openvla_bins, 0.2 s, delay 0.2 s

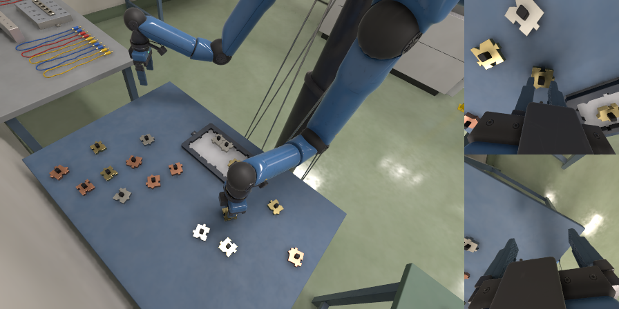R -362 -340 995, -12 57 81, 4 -82 58, 94. L -4 182 780, -13 57 81, -22 -82 53, 28. Base. Camera 791, 12 -57 -81

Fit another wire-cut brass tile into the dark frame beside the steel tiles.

128 128 128 128 128 128 255 127 134 136 128 129 125 61 128 128 128
